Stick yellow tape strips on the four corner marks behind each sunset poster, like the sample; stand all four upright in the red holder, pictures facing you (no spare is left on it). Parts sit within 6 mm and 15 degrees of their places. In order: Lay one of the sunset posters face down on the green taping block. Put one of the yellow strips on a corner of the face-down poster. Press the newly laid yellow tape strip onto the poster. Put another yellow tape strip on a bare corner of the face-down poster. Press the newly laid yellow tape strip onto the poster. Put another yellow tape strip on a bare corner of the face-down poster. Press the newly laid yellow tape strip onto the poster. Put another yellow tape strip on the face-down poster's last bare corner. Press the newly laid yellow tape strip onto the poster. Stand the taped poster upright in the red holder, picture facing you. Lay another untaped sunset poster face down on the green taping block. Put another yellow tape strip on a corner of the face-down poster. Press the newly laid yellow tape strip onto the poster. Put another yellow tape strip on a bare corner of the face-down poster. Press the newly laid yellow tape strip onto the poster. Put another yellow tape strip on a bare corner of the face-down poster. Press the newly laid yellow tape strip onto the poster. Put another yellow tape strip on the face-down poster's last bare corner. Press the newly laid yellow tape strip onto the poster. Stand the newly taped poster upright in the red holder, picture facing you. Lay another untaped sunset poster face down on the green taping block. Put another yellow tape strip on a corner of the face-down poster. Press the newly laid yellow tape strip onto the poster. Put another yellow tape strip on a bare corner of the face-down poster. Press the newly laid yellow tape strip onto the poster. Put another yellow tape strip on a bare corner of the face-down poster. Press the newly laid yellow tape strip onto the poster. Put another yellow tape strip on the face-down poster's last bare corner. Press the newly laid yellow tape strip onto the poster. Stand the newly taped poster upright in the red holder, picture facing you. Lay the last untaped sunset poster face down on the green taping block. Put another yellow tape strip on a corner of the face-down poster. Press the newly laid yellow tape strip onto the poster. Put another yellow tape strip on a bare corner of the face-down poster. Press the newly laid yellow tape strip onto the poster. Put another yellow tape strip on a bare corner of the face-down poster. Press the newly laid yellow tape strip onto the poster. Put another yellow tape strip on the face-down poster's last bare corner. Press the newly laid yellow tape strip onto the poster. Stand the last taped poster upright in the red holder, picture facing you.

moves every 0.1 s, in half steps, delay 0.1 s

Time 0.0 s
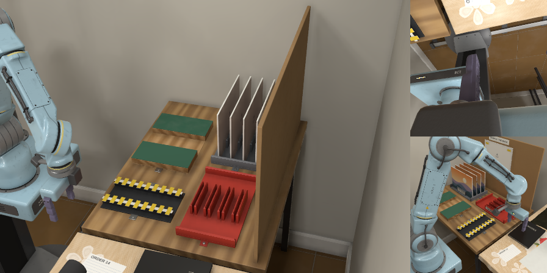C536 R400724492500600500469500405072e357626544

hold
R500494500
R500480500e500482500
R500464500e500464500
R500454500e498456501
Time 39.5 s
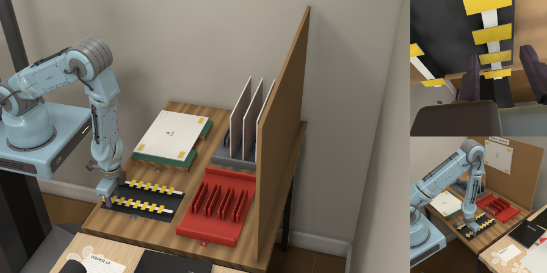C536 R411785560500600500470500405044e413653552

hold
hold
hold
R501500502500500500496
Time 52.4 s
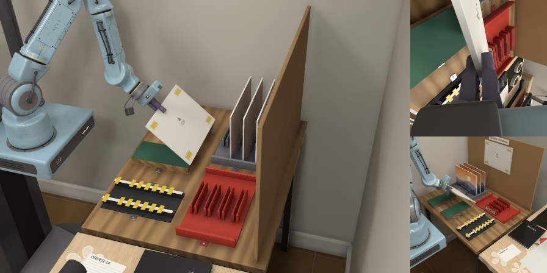C536 R452742618566572479568430478004e391629639

R537460420511500536500
R537466416512500535500
R538470410511500533500
R540474409510500531500
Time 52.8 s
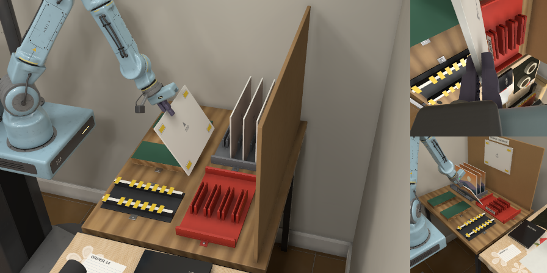C536 R460735599545588485584453474004e393622617

R542478408510500527500
R542484405509500525500
R542488405507500522500
R546492408506502517500e544530446
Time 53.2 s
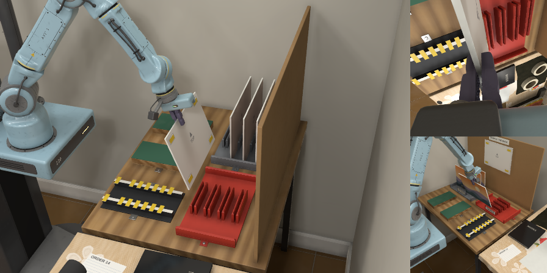C536 R469731578527596491592472472004e400625601

R550494410508502516500
R555496411505500516500
R563498416504500514500
R568500424504500514500
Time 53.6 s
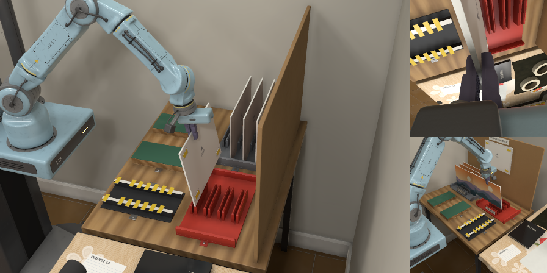C536 R482730559515599495594484470004e411635589

R572502434505500511500
R571504444504500510500
R564504455501500506500
R558504464502500503500
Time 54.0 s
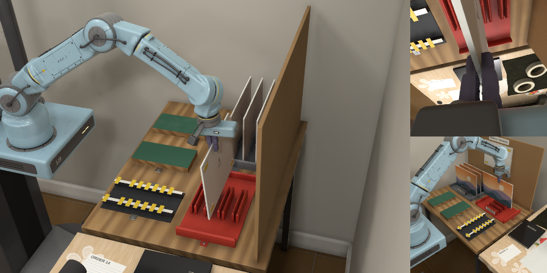C536 R497731546507600498595493470004e423652579

R554502469502500503500
R549504472500500504500
R540504477500500504500
R532502483
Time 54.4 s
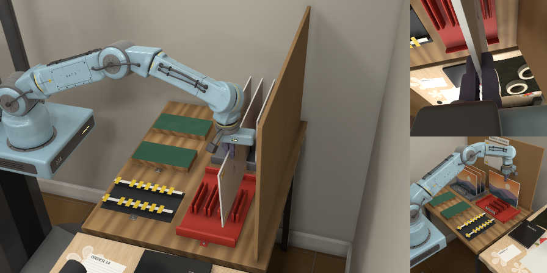C536 R507731540503600499595497470004e431670572

R522500486501500502500
R511500495
R503500501
hold
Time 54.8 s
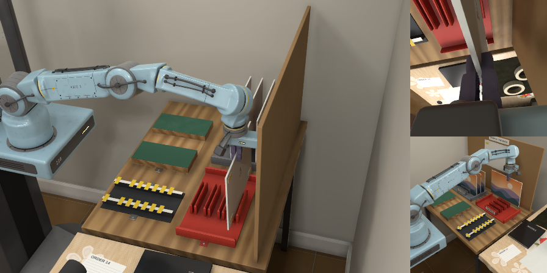C536 R510731538502600499595498470004e433680568

hold
R502512499
R501522497501500502500
R501528497
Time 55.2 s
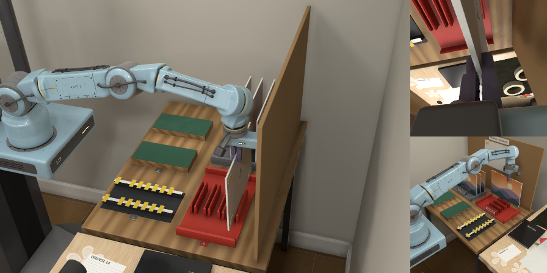C536 R510734538502600499595498470004e433681568

R502528499501500502500
R501536502
R502546499
R502540499
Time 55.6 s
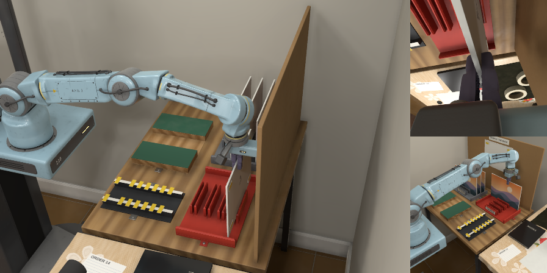C536 R510742538501600500595499470004e434685568

R502526499
R500510500
hold
hold
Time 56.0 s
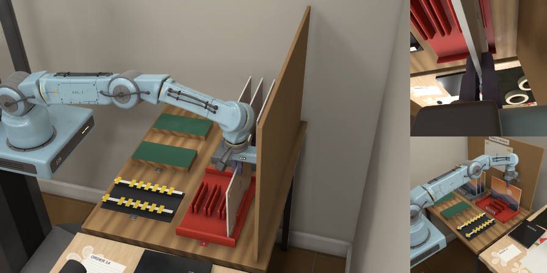C536 R510745538501600500595499470004e434687567

R502506499499500503510
R500506500499500503504
hold
hold
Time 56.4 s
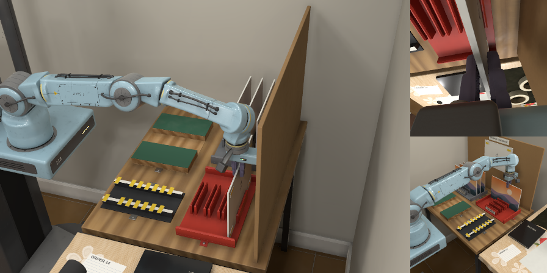C536 R510746538500600500595500470010e435689567

hold
R500494500
R496486500
R496470500499500498500
